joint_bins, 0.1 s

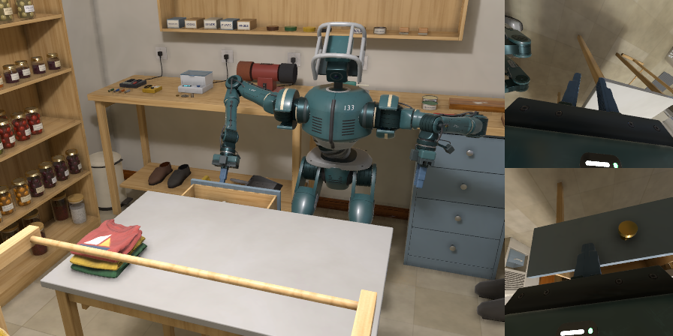R joints 68 122 -106 136 50 -26 34, 275 -445 754, 57 0 -82, -1 100 0, 0. L joints 96 81 -80 119 93 -89 -42, 410 350 923, 26 -8 -96, 95 19 24, 29. Torso joints 264. Base. Camera 1990 285 1661, -86 -30 -41, -32 95 -2

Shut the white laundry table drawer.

128 128 128 128 128 128 128 1 128 128 128 128 128 128 128 67 128 128 128 128
